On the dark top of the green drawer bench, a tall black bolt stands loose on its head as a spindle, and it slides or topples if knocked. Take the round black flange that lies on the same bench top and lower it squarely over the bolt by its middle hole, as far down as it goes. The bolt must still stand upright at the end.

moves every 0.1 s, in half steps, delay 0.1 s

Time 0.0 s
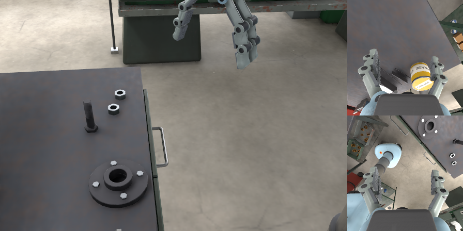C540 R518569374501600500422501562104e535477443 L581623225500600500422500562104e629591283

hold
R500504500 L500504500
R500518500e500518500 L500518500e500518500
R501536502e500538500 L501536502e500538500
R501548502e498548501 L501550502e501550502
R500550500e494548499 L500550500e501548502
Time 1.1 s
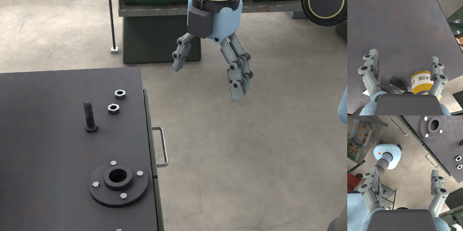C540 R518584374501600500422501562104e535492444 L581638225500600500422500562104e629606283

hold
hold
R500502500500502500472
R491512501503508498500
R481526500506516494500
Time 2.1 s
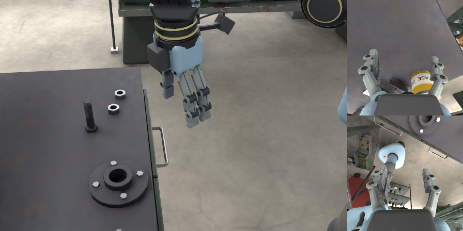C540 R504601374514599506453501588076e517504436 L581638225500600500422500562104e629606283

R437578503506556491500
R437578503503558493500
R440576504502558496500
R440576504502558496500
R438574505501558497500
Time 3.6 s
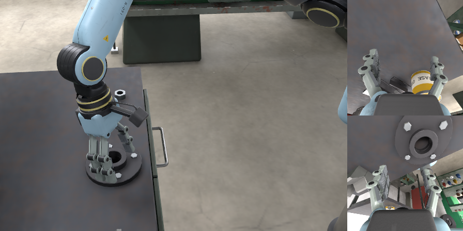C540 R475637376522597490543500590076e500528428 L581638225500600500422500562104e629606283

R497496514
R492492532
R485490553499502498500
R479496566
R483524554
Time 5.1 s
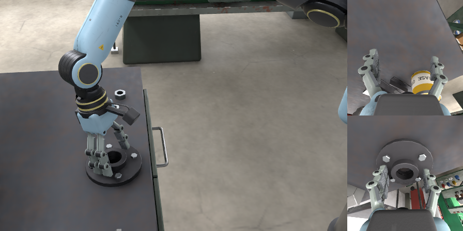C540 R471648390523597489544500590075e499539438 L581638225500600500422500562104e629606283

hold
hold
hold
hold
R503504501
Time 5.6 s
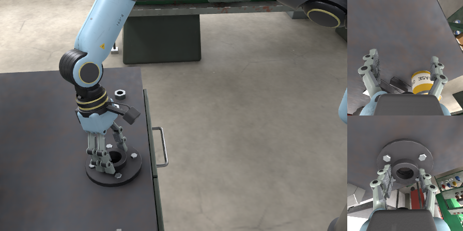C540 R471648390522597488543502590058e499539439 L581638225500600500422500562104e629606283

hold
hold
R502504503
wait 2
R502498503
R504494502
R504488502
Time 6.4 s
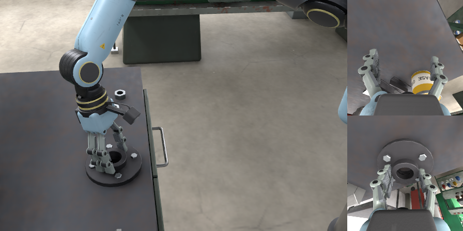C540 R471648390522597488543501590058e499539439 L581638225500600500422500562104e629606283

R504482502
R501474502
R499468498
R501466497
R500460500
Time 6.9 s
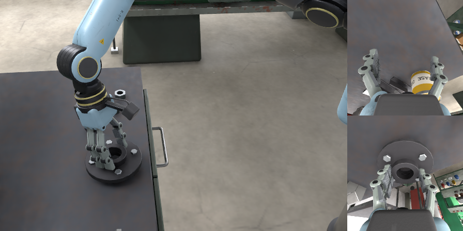C540 R471644390523597489544500590058e500539442 L581638225500600500422500562104e629606283

R500468500
hold
hold
hold
hold
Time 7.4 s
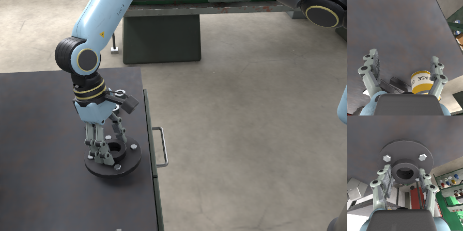C540 R471641390523597489544500590058e501539444 L581638225500600500422500562104e629606283

hold
R503488501
R504486499
hold
hold
hold
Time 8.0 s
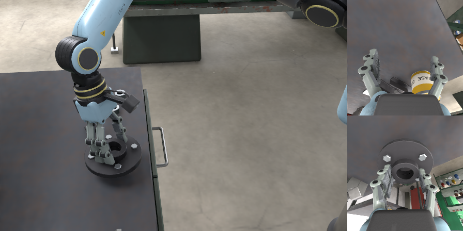C540 R471641390523597489544500590058e501539445 L581638225500600500422500562104e629606283

hold
R501482502500496500500
R501470502500492500500
R501460502500488500500
R501454502500486500500
R501448504500482500500
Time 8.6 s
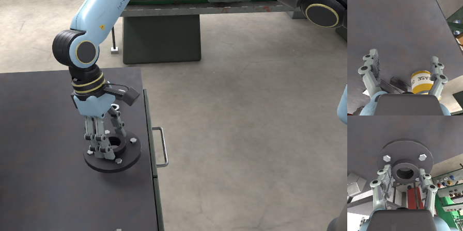C540 R471636390524597491537500593058e502538446 L581638225500600500422500562104e629606283

R498442508500478500500
R496436515500476500500
R492432520500476500500
R487436530500476500500
R480446539500478500500
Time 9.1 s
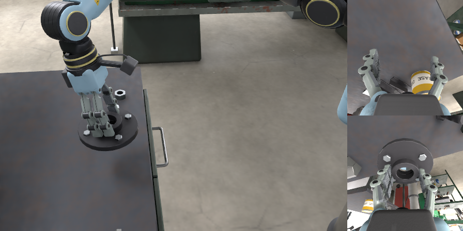C540 R469622394525597496517500599058e504537451 L581638225500600500422500562104e629606283

R474464551500480500500
R471482558502480499500
R469492559502482499500
R469494559500484500500
R471496558500488500500
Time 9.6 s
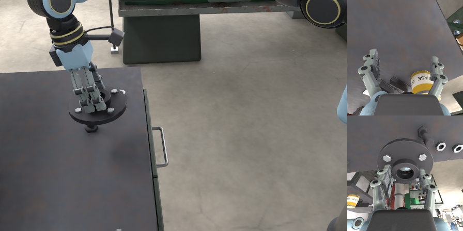C540 R460617409526597500496501600058e506546458 L581638225500600500422500562104e629606283

R473498556500490500500
R475498550503492501500
R480498539
R485494529501498502500
R492494520
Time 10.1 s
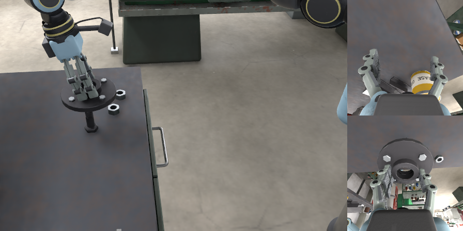C540 R454619420526596502491500600058e506550460 L581638225500600500422500562104e629606283

R498492511
hold
hold
hold
hold
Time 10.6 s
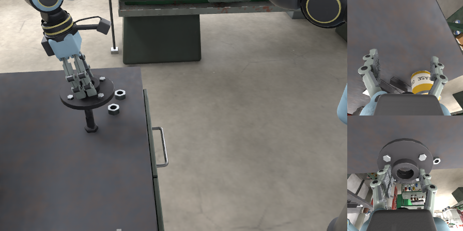C540 R453620422526597502490500600058e507553461 L581638225500600500422500562104e629606283

R499498496
R496510491
R496526491
R498538494499500503500
R500546500
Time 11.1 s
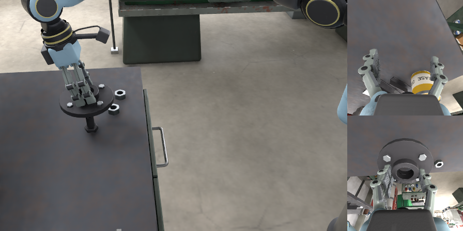C540 R452626421526597502490500600058e505547456 L581638225500600500422500562104e629606283

R501546502497500502500
R500540500
R501534497
R501526497
R502520499
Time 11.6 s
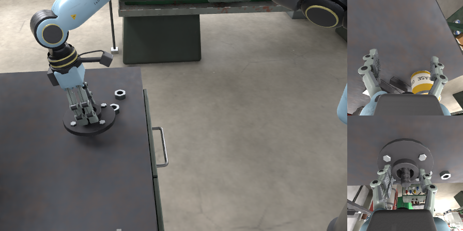C540 R452641421525597500491502600058e501546449 L581638225500600500422500562104e629606283

R500514500
R500510500
R500508500
R502506499
R502504499500498500500
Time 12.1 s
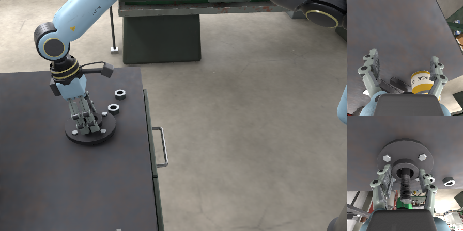C540 R452647421525597501491502600058e499546445 L581638225500600500422500562104e629606283

R502504499
R500498500
hold
hold
R503504501501500502525
R503502501
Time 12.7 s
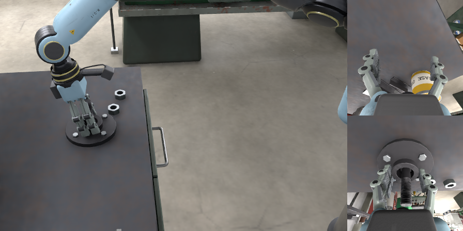C540 R452648421525597500490502599058e499546443 L581638225500600500422500562104e629606283

R503500501
R500494500
R501484502
R501472502
R498454501
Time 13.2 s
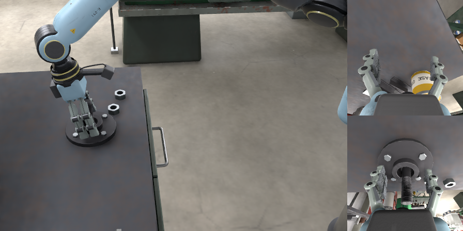C540 R452647421524597501490501599083e499546444 L581638225500600500422500562104e629606283

R496438501
R487426499
R482418498
R479424497
R479438497
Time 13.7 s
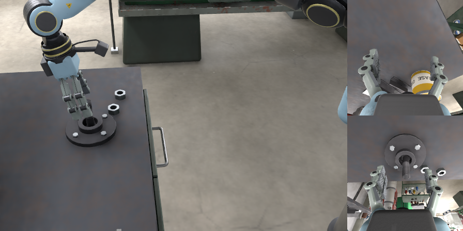C540 R449628420524597501490502599083e502542450 L581638225500600500422500562104e629606283

R482456498
R487472499
R493486500
hold
hold
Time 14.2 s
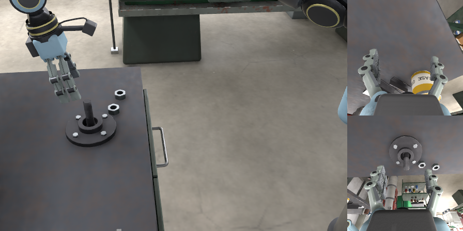C540 R445620420524597501490501599083e502538445 L581638225500600500422500562104e629606283

hold
hold
hold
R501500502
R499500503
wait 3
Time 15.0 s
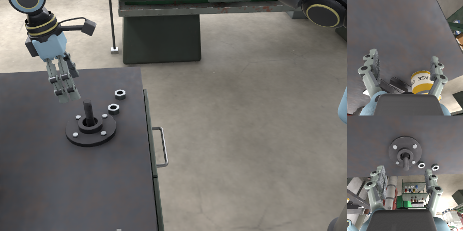C540 R445620420524597501490501599083e502538445 L581638225500600500422500562104e629606283

hold
hold
hold
hold
hold
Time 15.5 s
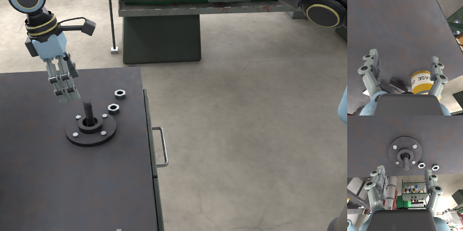C540 R444620420524597501490501599083e502538445 L581638225500600500422500562104e629606283

hold
hold
hold
hold
hold
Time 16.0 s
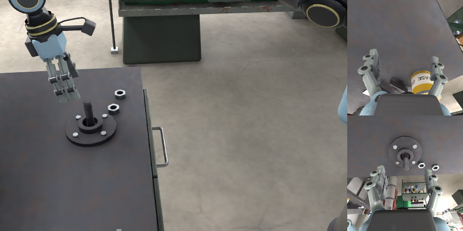C540 R444620420524597501490501599083e502538445 L581638225500600500422500562104e629606283

done
